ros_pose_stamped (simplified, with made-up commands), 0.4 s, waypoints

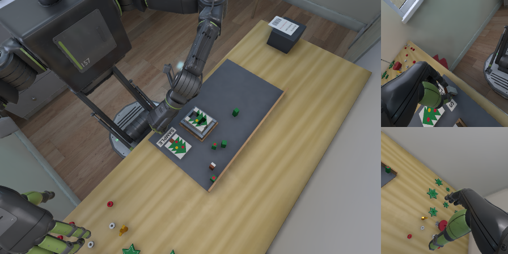R 479 -335 274, 0 0 -100, 100 0 0, 96, tips 15 -12 123, 21 106 124, 4 106 125, -13 107 122, -28 104 102. L 395 -20 52, 1 0 -100, 39 92 0, 5, tips 15 -31 125, 16 -59 126, 6 -44 74, -10 -40 66, -21 -39 59. Base. Camera 673 -151 672, -28 28 -92, 77 64 -4
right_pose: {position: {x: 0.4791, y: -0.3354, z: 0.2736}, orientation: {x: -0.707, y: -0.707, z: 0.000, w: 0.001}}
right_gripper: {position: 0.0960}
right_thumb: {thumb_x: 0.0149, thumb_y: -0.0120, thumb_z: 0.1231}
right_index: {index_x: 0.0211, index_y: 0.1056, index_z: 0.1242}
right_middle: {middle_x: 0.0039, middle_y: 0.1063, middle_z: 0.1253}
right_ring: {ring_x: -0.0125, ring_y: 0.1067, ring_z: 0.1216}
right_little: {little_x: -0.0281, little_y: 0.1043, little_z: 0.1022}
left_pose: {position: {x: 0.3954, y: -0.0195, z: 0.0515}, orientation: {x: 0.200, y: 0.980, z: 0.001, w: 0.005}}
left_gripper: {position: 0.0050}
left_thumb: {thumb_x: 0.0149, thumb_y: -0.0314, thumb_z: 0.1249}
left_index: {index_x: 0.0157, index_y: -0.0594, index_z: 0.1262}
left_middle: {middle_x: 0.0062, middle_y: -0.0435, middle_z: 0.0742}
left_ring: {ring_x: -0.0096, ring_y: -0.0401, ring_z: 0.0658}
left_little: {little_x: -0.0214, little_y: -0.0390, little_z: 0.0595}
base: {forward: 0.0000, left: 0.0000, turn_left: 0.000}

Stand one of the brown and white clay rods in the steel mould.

right_pose: {position: {x: 0.4792, y: -0.3354, z: 0.2735}, orientation: {x: -0.707, y: -0.707, z: 0.000, w: 0.001}}
left_pose: {position: {x: 0.3951, y: -0.0189, z: 0.0624}, orientation: {x: 0.182, y: 0.983, z: 0.002, w: 0.009}}
left_gripper: {position: 0.0006}
left_thumb: {thumb_x: 0.0158, thumb_y: -0.0381, thumb_z: 0.1229}
left_index: {index_x: 0.0164, index_y: -0.0529, index_z: 0.1243}
left_middle: {middle_x: 0.0062, middle_y: -0.0437, middle_z: 0.0695}
left_ring: {ring_x: -0.0096, ring_y: -0.0401, ring_z: 0.0616}
left_little: {little_x: -0.0204, little_y: -0.0390, little_z: 0.0563}
